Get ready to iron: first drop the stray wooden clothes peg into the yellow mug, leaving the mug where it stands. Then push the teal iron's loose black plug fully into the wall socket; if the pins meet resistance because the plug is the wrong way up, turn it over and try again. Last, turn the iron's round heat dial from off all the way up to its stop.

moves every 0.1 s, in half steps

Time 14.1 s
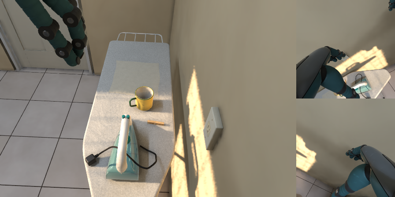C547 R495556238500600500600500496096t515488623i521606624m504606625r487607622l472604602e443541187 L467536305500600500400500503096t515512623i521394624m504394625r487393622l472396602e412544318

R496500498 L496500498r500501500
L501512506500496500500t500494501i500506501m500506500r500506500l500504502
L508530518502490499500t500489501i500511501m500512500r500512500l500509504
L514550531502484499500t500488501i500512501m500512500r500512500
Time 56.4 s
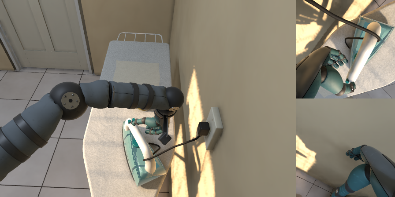C547 R496556238500600500600500496096t515488623i521606624m504606625r487607622l472604602e443541186 L502653363426562527433427487055t515488624i521419626m504418625r488418622l473415609e461585330

hold
L496500498500498500500
L494512494500492500500e513508490
L490522492500486500500e518502480
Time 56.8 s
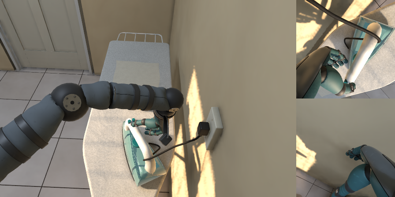C547 R495556238500600500600500496096t515488623i521606624m504606625r487607622l472604602e443541186 L501655363425562524434426485055t515488624i521419626m504418625r488418622l473415609e462586330

L483524491e511496487
L479522487499496498500
L480518489
L484514493
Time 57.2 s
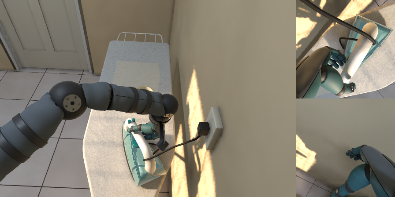C547 R495556238500600500600500496096t515488623i521606624m504606625r487607622l472604602e443541186 L498660361425562521434427483055t515488624i521419626m504418625r488418622l473415609e462584329

L490514494
L494514497
hold
L495504499501500502500i501495500
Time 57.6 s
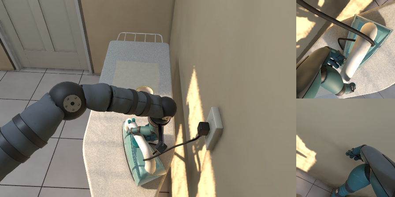C547 R495556238500600500600500496096t515488623i521606624m504606625r487607622l472604602e443541186 L498662361425563521434427482053t515488624i520423625m504418625r488418622l473415609e462585330

Li501493500
Li501492500
L494504497i501491500
L494504490i501490500
L495504484i502489501
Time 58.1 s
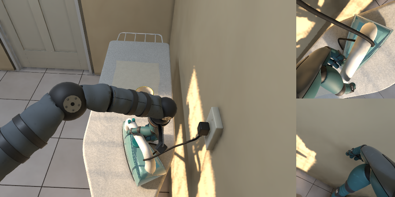C547 R495556238500600500600500496096t515488623i521606624m504606625r487607622l472604602e443541186 L498662360425562522434427482053t515488624i520423625m504418625r488418622l473415609e462585329

L493504481i502488501
L491504480i502487501
L485506483i502487500
L480506486i502486500
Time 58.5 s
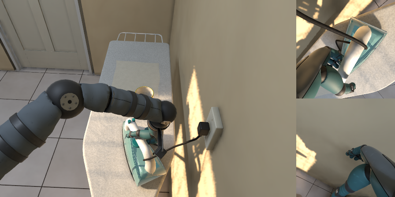C547 R495556238500600500600500496096t515488623i521606624m504606625r487607622l472604602e443541187 L497662357425562522434427482053t515488624i521423625m504418625r488418622l473415609e461583329

L478506490i502485500
L476506495i502484500
L475506501i502484500
L475508505i502483499
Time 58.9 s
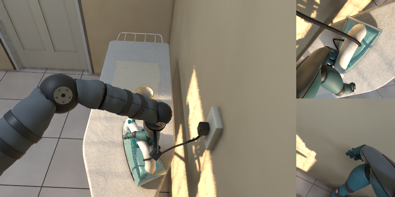C547 R495556238500600500600500496096t515488623i521606624m504606625r487607622l472604602e443541187 L494662356425563522434427482053t515488624i521421625m504418625r488418622l473415609e458580331

L476508510i502483499
L479508512
L484508516i502483499
L490508518i502482499
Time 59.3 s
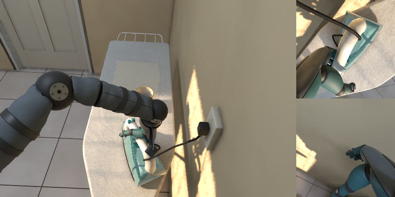C547 R495556238500600500600500496096t515488623i521606624m504606625r487607622l472604602e443541187 L492662358425563522434427482054t515488624i522421625m504418625r488418622l473415609e456580333

L494506517
L500506516i501481499
L506508515
L511506510i500481499
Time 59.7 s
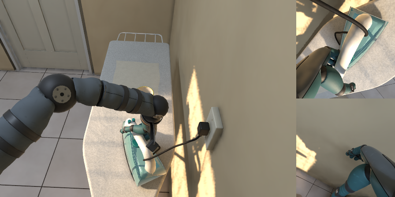C547 R495556238500600500600500496096t515488623i521606624m504606625r487607622l472604602e443541187 L493662362425562521434427482054t515488624i522420625m504418625r488418622l473415609e457582333

L512506505i500480499
L512506500
L510506494i501480499
L508506490
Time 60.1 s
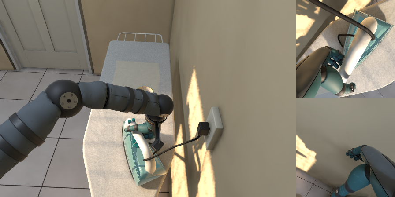C547 R495556238500600500600500496096t515488623i521606624m504606625r487607622l472604602e443541187 L496662362425562522434427482055t515488624i520419625m504418625r488418622l473415609e460585331

L505506493i502480499
hold
Li503479499
L499506494
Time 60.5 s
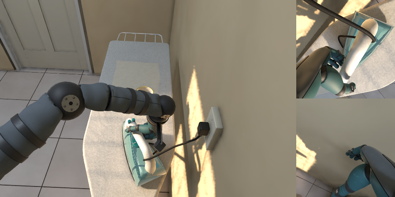C547 R495556238500600500600500496096t515488623i521606624m504606625r487607622l472604602e443541187 L497661362424562522435426482054t515488624i520420626m504418625r488418622l473415609e461585330

hold
Li504478498
hold
L499498494
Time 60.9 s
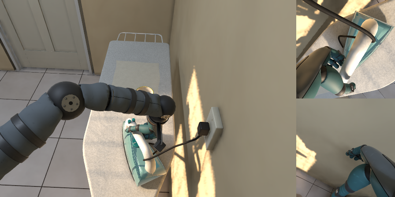C547 R495556238500600500600500496096t515488623i521606624m504606625r487607622l472604602e443541187 L497661362424562522435426482055t515488624i520419626m504418625r488418622l473415609e461585330

L501488495i505478497
L506486494i504480497
L511484496i503485497
L516478500i500497499
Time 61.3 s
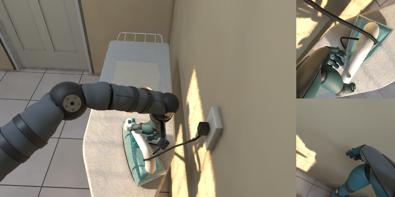C547 R496556238500600500600500496096t515488623i521606624m504606625r487607622l472604602e443541187 L499658362424562522435426482065t515488624i525399623m504418625r488418622l473415609e462584329

L516466504501502497500i497515502
L506444506500504484500i497518502
L490426503499508470500
L473424497498508469500i499506500
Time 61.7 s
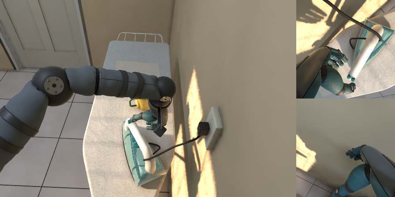C547 R495556238500600500600500496096t515488623i521606624m504606625r487607622l472604602e443541186 L501646363435572524424437486056t515488624i521417625m504418625r488418622l473415609e455577332

L463428489498508473500
L461432485499508475500
L460444479500506479500
L457454474499504482500
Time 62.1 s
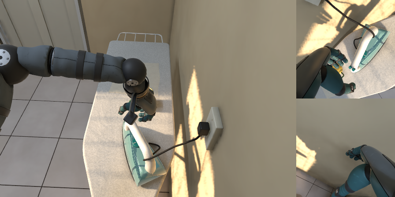C547 R495556238500600500600500496096t515488623i521606624m504606625r487607622l472604602e443541186 L493633360451583527413452491055t515488624i521418625m504418625r488418622l473415609e432571340

L456456472500504484500e424496512
L450458469500506484500e425478498
L442460464498506485500e420462482
L441464463498504485500e422462474
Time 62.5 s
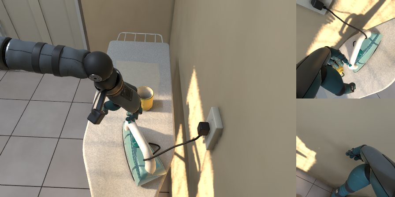C547 R495556238500600500600500496096t515488623i521606624m504606625r487607622l472604602e443541186 L484625354463588528407463494055t515488624i521418625m504418625r488418622l473415609e413566340

L449470468498502485500e429486481
L460476475498502489500
L478486485500502496500
hold
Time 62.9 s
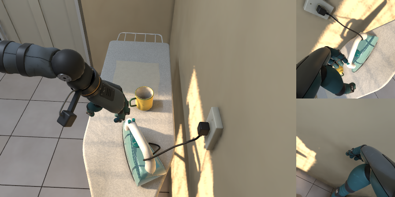C547 R495556238500600500600500496096t515488623i521606624m504606625r487607622l472604602e443541186 L475621349471591528404471496055t515488624i521418625m504418625r488418622l473415609e401564337

hold
hold
L496498498
hold
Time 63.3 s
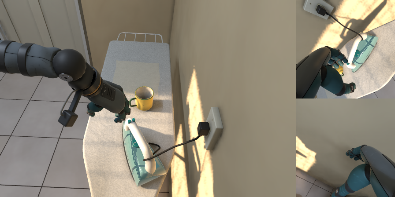C547 R496556238500600500600500496096t515488623i521606624m504606625r487607622l472604602e443541186 L476621349470591528405470496055t515488624i521418625m504418625r488418622l473415609e401564337

hold
hold
hold
hold
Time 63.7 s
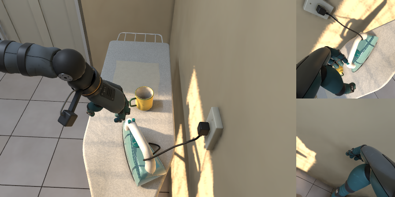C547 R495556238500600500600500496096t515488623i521606624m504606625r487607622l472604602e443541186 L476621349470591528405470496055t515488624i521418625m504418625r488418622l473415609e401564337

hold
hold
hold
hold
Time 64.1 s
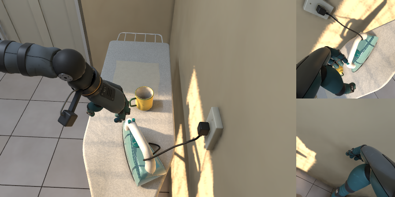C547 R495556238500600500600500496096t515488623i521606624m504606625r487607622l472604602e443541186 L476621349470591528405470496055t515488624i521418625m504418625r488418622l473415609e401564337

done
